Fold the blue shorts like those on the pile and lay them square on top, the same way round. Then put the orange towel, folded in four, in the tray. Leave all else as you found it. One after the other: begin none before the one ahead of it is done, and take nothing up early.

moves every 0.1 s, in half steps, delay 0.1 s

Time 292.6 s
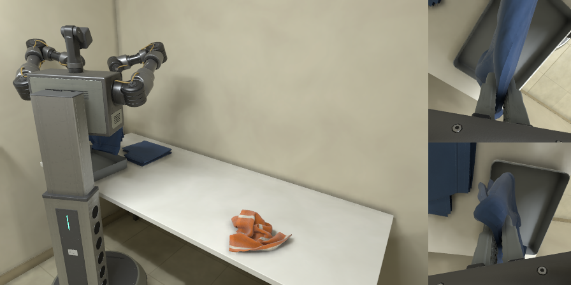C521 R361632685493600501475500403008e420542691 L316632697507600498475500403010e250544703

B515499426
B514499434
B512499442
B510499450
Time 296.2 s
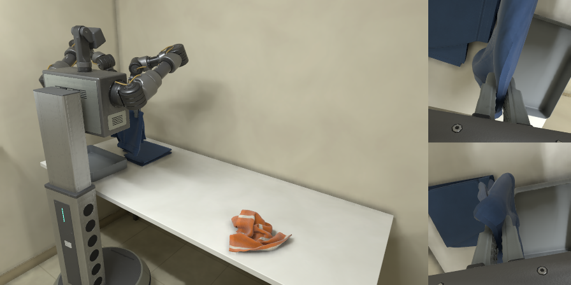C521 R390632683494600503446500416008e450542668 L351632708506600496446500416010e295544737

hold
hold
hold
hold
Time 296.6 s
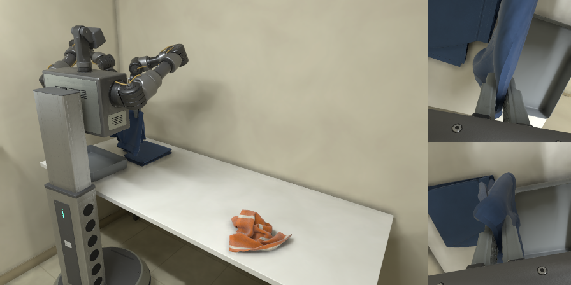C521 R390632683494600503446500416008e450542668 L351632708506600496446500416010e295544737

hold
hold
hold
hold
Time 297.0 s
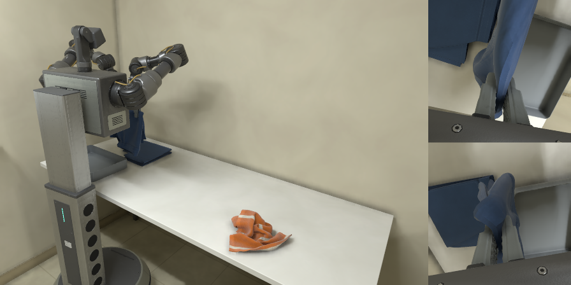C521 R390632683494600503446500416008e450542668 L351632708506600496446500416010e295544737

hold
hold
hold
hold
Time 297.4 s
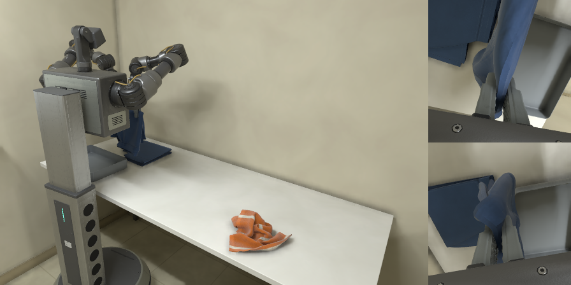C521 R390632683494600503446500416008e450542668 L351632708506600496446500416010e295544737

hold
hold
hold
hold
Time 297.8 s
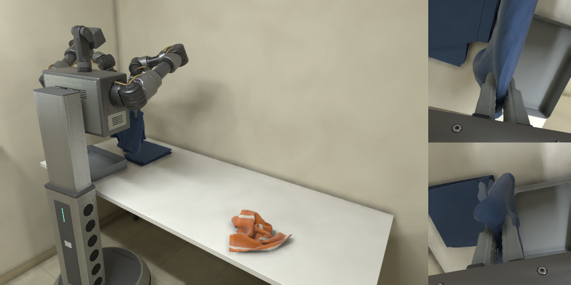C521 R390632683494600503446500416008e450542668 L351632708506600496446500416010e295544737

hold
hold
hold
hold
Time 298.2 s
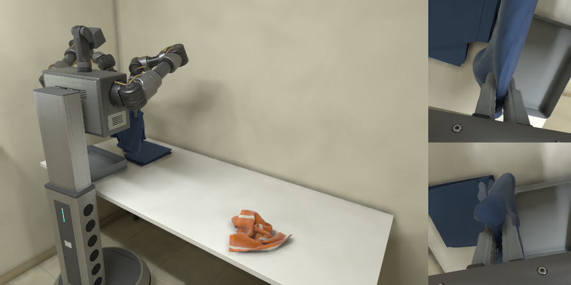C521 R390632683494600503446500416008e450542668 L351632708506600496446500416010e295544737

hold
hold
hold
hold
R496500500498500500500 L496500500498500502500
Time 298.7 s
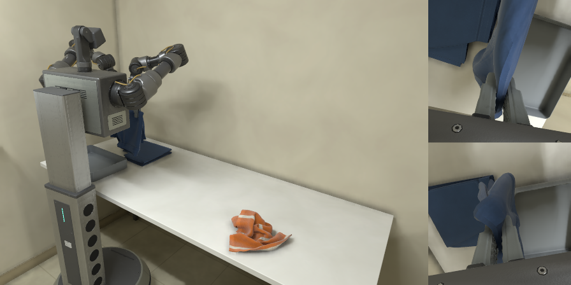C521 R390632683494600503446500416008e450542668 L351632708506600496446500416010e295544737

R492500500496500502500 L494500500496500502500
R488500500494502504500 L488498500494502504500
R484498499494502506500 L486498501494502504500
R480498497492502506500 L482498501492500506500
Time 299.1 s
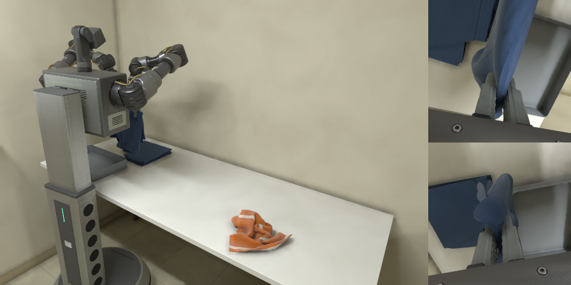C521 R389632683493600501446497416008e450543668 L350632708504600493446497416010e294545737

R478498497490502506500 L480500499490502506500
R478500497490502508500 L480498499490502508500
R478500499490502508500 L480498501490502508500
R480500499490502506500 L482498501490502508500
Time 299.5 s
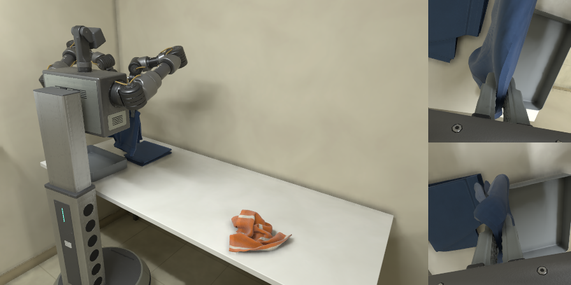C521 R385632683488599495445489417008e449545670 L346632708500599487445489417010e291546738

R480498497490502506500 L482500501490502506500
R480498497490502508500 L480500501490502506500
R478498497490502508500 L478498501490500506500
R480500499492502506500 L480498499492500508500e492494498
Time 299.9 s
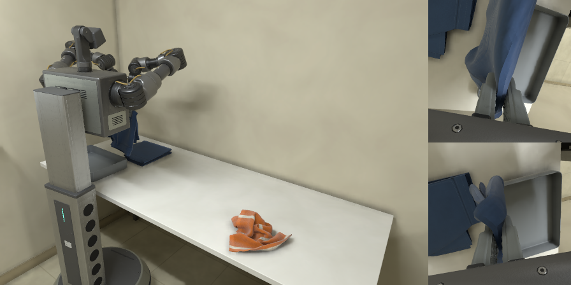C521 R380632683483598487445479419008e448548672 L342632709495598479445480419010e287547738

R482500499492500506500 L484498501492502506500e496486494
R486500499494500506500 L488498502494502506500e500484494
R490498498494502504500 L492498500e498488496
L496500498498500502500e500494498
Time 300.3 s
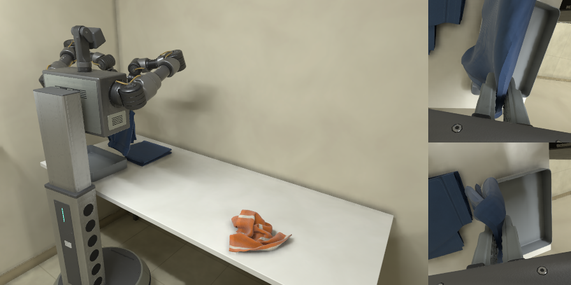C521 R377632683479596483446474420008e447550673 L339632709491596474445474421010e287545737

Le500496498
hold
hold
hold
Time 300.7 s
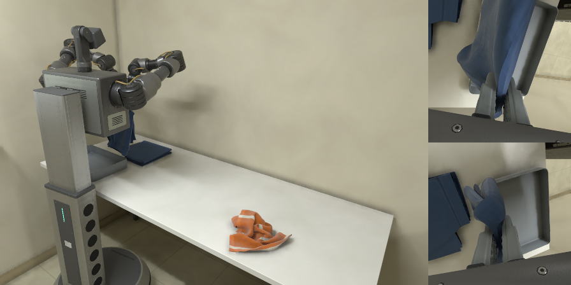C521 R376632683479596481445472421008e447550673 L338632709490596473446472421010e287544737

R500502500 L500502500
R500514500e498510500 L500514500e500516500
R500530500e500528498 L500530500e498532500
R500542500e500542498 L500542500e498544500
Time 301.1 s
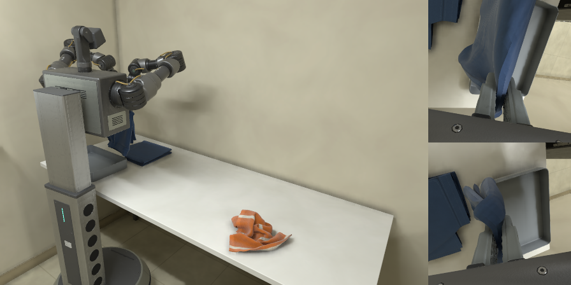C521 R376634683479596481445472421008e447553673 L338634709490596473446472421010e287548737

R502544500e500546500 L500544500e498544500
R502540500e500540500 L500538500e500540500
R500524498e500526498 L500522500e500524498
L500508498
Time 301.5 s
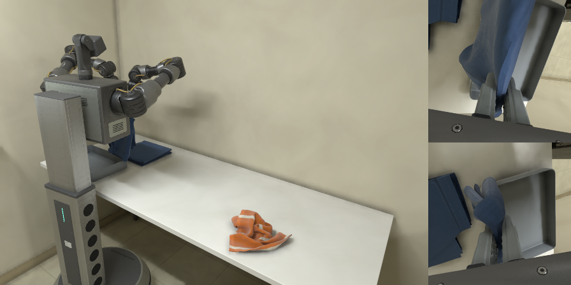C521 R376643683479596481445472421008e447561673 L338643709490596473446472421010e286556737

hold
hold
L500500500
hold
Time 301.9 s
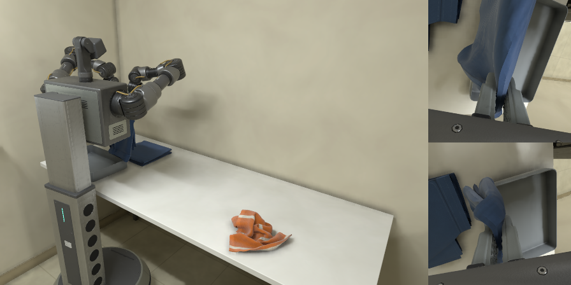C521 R376643683479596481445472421008e447561673 L338643709490596474446473421010e287556737

hold
hold
hold
hold
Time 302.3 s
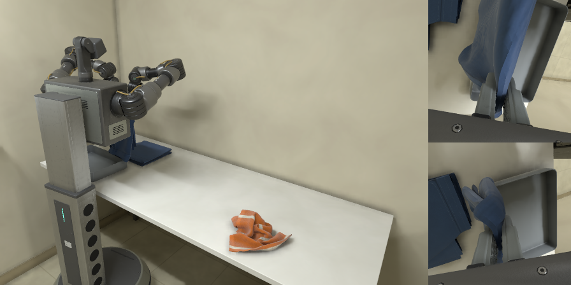C521 R376643683479596481445472421008e447561673 L338643709490596473446472421010e287556737

hold
hold
hold
hold
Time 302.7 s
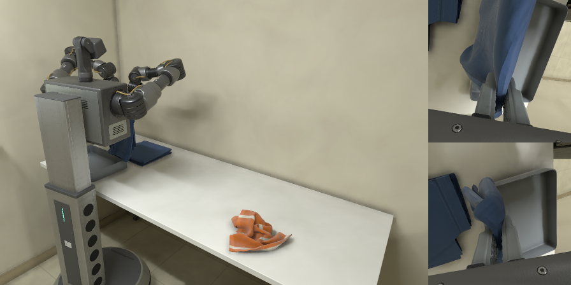C521 R376643683479596481445472421008e447561673 L338643709490596473446472421010e287556737

hold
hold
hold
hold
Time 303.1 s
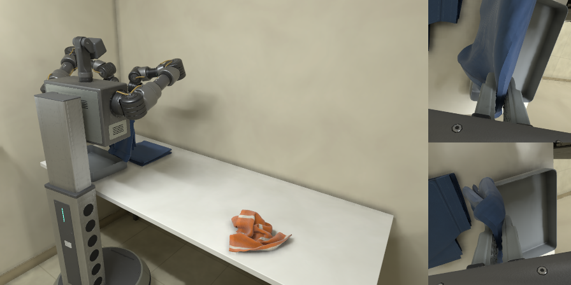C521 R376643683479596481445472421008e447561673 L338643709490596473446473421010e287556737

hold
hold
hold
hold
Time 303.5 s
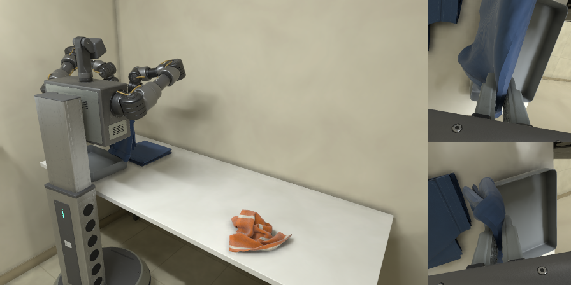C521 R376643683479596481445472421008e447561673 L338643709490596473446472421010e287556737

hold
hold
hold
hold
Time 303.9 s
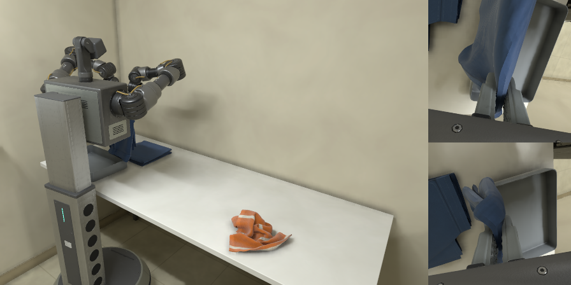C521 R376643683479596481445472421008e447561673 L338643709490596473446472421010e287556737

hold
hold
R502504502 L502504502
R506510506 L506510506
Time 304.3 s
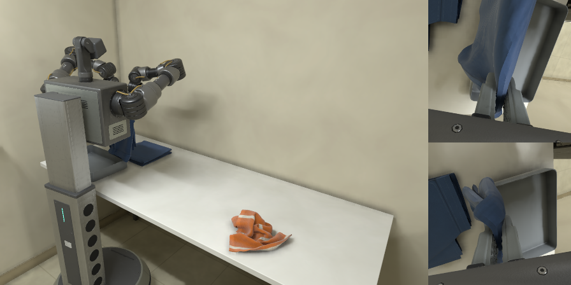C521 R376643683479596481445472421008e447561673 L338643709490596473446473421010e287556737

R510516512500498500500 L508516512
R511520516 L511520516
R513522521 L513524521
R515524523 L515524523
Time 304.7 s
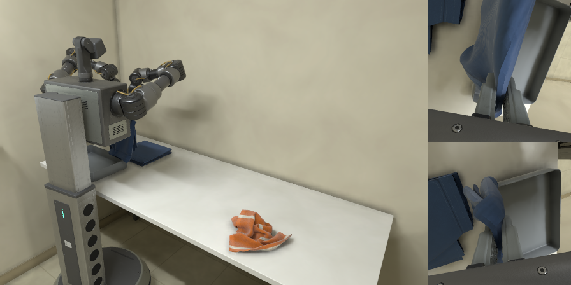C521 R378647686479596481446472420008e447564674 L340647712490596473446472421010e289559738

R517524523 L515524525
R517524525 L517524523
R517526523 L517524523500500500500
R515526523 L515526525
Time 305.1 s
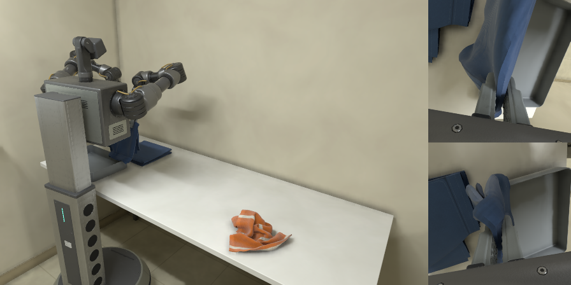C521 R381652691479596481446472420008e448567674 L343652716490596473446472421010e293563740

R515526523 L515526525
R515526523 L515526523
R515528523 L515528521
R515528521 L515528521
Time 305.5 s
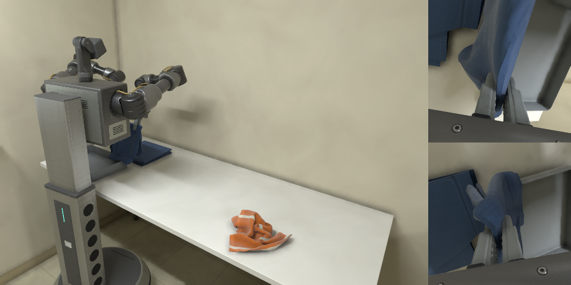C521 R384658695479596481446472420008e448571675 L347658721490596473446472421010e297567741

R513526519 L513526519
R511524516 L511524516
R507518514 L510518512
R506512510 L506512508
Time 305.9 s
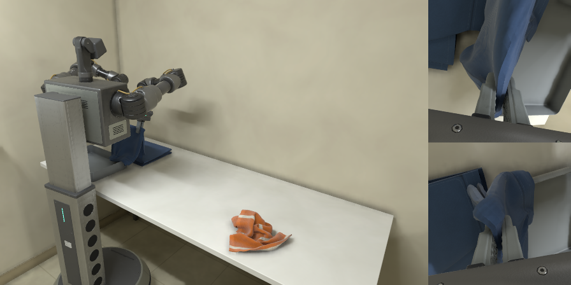C521 R387663699479596481446472421008e448574676 L349663725490596473446472421010e300569741

L504506504
hold
hold
hold
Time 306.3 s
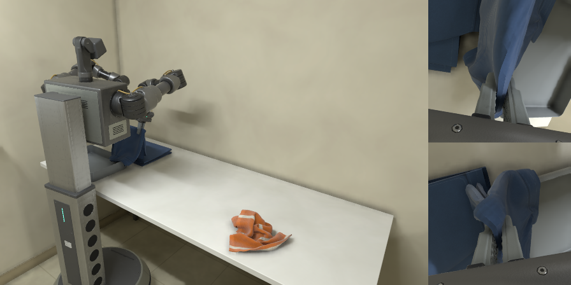C521 R388664700479596481446472420008e448575676 L350665726490596473446472421010e301571741

hold
R500500500
hold
R498500500
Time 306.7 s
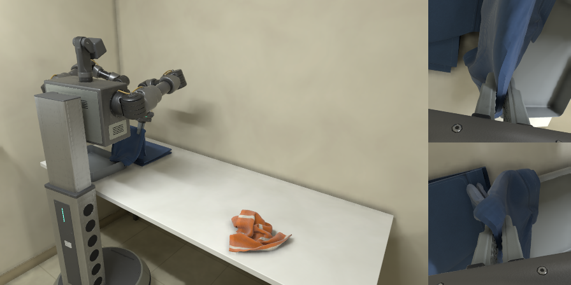C521 R388664700479596481446473420008e448575676 L350664726490596473446472421010e301571741

hold
hold
hold
R502506502 L502504502e502496500
R506512506 L504512506e508502500
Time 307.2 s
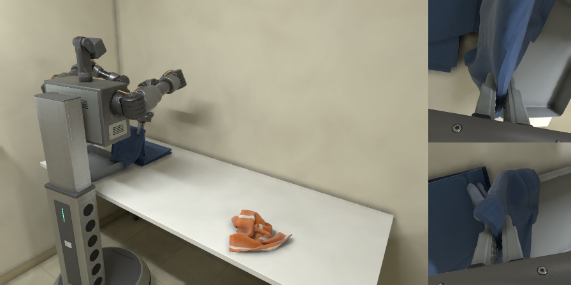C521 R388665701479596481446473420008e447575677 L350665726490596473446472421010e301571741

R508518510 L508518512e514508501
R509522514 L509522514
R513524519 L513524519
R517524523 L515526521
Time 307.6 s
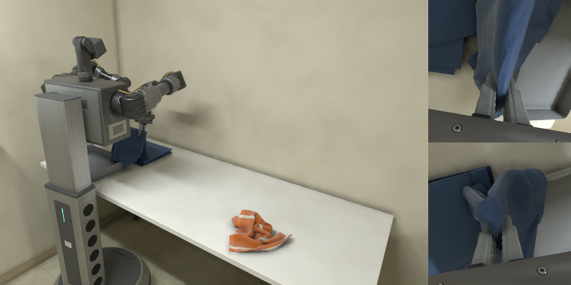C521 R389669703479596481446472420008e447577677 L352668729490596473446472421010e303572741

R517522527 L517524525
R519520529 L519520527
R521518529 L521518529
R521516529e492500504 L521516531
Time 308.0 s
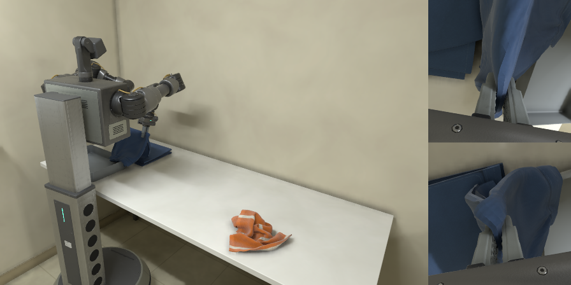C521 R393673708479596481446472420008e445580678 L355673734490596473446472421010e308576741

R521514531502500500500e486502505 L521514531502500498500
R521512533 L521514531
R521514531502500498500 L521514531504500498500
R521518529502500498500 L521516531
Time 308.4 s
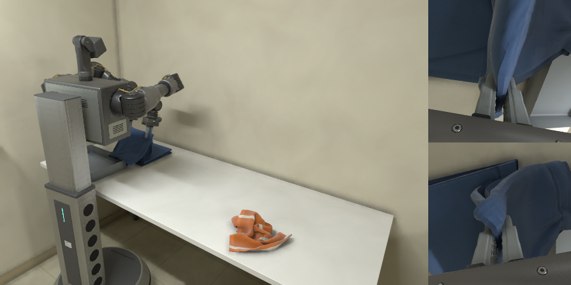C521 R398677715479596482446473420008e442582680 L360677741491596474445473421010e316579741

R521516531504500498500 L521516531504500498500
R519516531504502498500 L519518529
R519518527504502496500 L519518527504500496500
R515516523 L517516525
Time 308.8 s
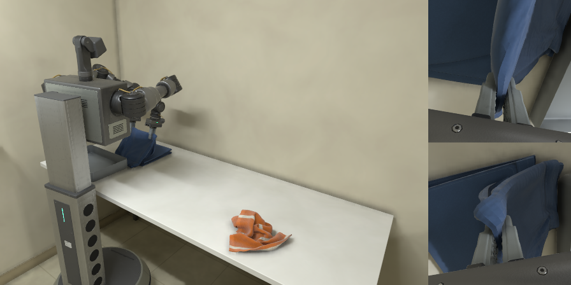C521 R402680721480597484445475420008e440584681 L364680746492597475445475420010e320581740

R511512518502500498500 L511512518
R508508512 L510508512502500498500
R504504506502500500500 L506504508
hold
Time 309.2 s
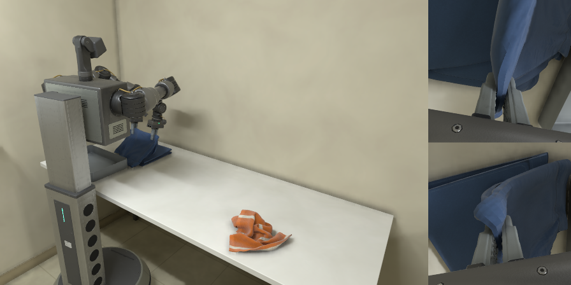C521 R404683724481597485445477420008e438586682 L367683750493597477445477420010e323584739

hold
hold
hold
R506500504 L504500502
R512502506502498498500 L510502504502498500500
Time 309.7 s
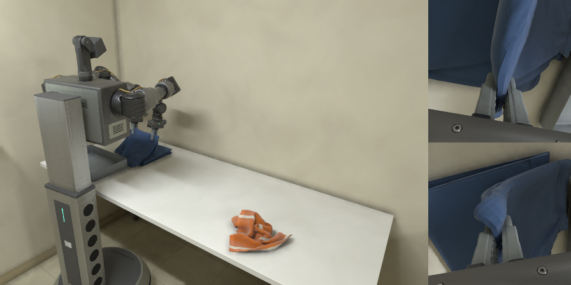C521 R404683724481597486445477419008e438587681 L367683750494597477445478420010e323584739

R518506511 L516506507
R523508515504498496500 L520508509504498498500
R527510519504496496500 L522510511504496496500
R525512519506496496500 L521512515506496496500
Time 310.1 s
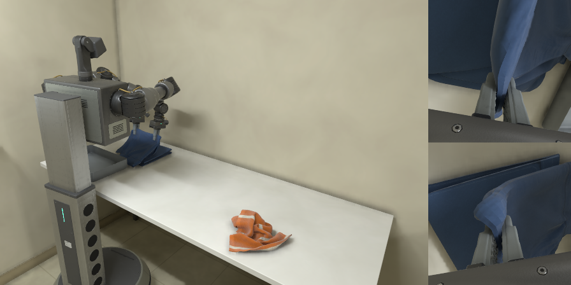C521 R408684727483598487446480418008e437587682 L370684752494598479446480419010e326586738

R523516521506498496500 L521516517506496496500
R521518523506498496500 L521518519506498496500
R521520523506498498500 L519520521506498496500
R521520523506500496500 L519522521506500496500
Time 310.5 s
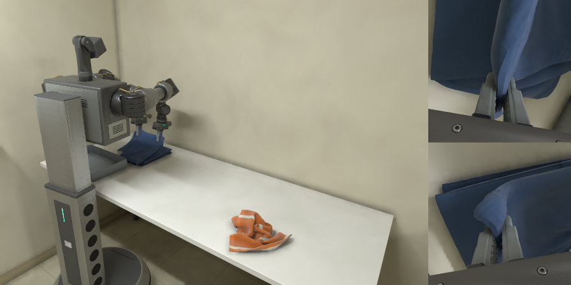C521 R412688731486599491448484416008e436590682 L374688755497598483447484417010e329589737

R519522523506500496500 L519522523506500496500
R515524523506498496500 L517524521506500496500
R513526521506498496500e486538503 L513526521506498496500
R511526518506500496500e486542503 L511528518
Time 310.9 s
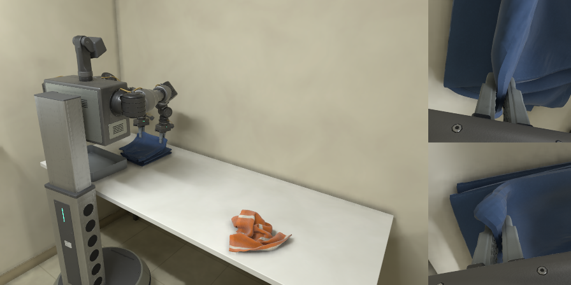C521 R417693737488599495448490415008e432596683 L378693760500599487447489416010e334595735

R509528514e484538501 L507528514504500498500
R507524514504500498500e484524501 L508524512504500496500
R506520510504500496500 L506520508504500496500
R504514508 L504514508
